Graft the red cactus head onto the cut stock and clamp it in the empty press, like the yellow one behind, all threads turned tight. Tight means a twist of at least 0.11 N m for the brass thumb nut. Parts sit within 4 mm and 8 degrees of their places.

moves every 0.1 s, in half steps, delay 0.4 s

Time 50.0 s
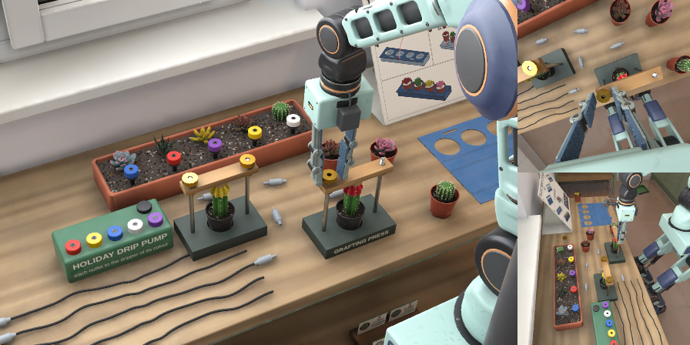C543 R539749521500600500593500537035e584630464

R500500500500484500500e519500515
R500500500500486500500e526502520
hold
R499500498500498500483
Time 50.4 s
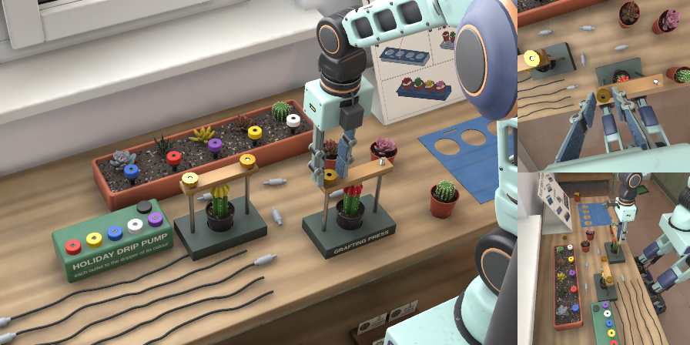C543 R539749521500600500587500549035e584630465

hold
R500500500
hold
R500500500500518500500
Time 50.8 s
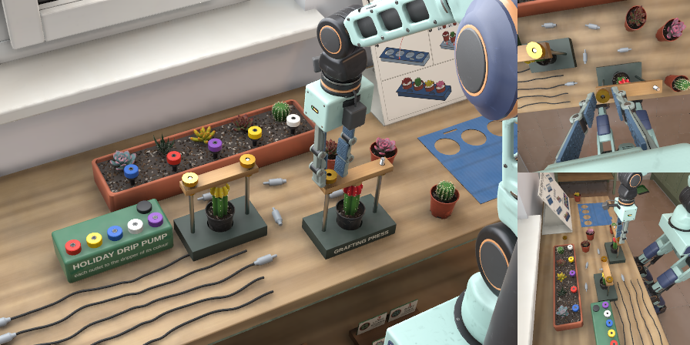C543 R540749522500600500582500557035e588630467

R500500500500564500500
R500500500498604501490
R501500502498618501500
R501500502500620500500
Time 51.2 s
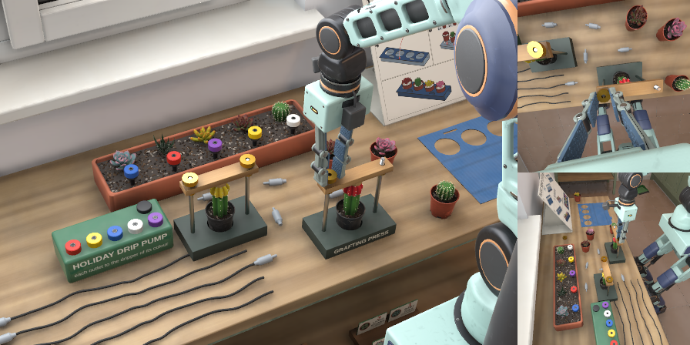C543 R539749521500600500582500557025e588630467

R501500502500620500500
R501500502498620501500
R501500502498622501500
R503500501500622500500
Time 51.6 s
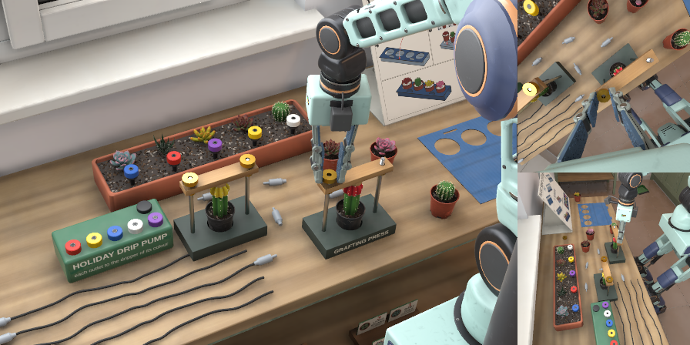C543 R539749521500600500600500506025e587630467

R503500501500620500500
R503500501498620501500
R503500501498620501500
R502500499498622501500
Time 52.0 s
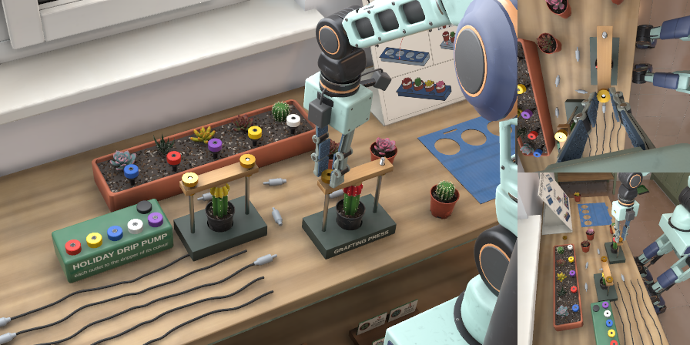C543 R539749521500600500559500419025e586630466

R502500499497620499500
R502500499497620499500
R502500499498620501500
R502500499498620501500
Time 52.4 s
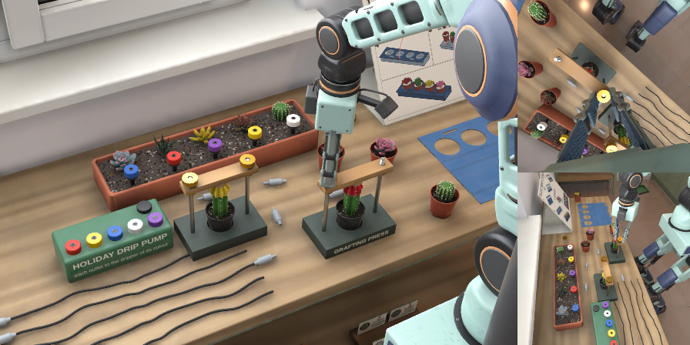C543 R539749522500600500473500404025e585630465

R502500499498622501500
R502500499498620501500
R501500497498620501500
R501500497498618501500
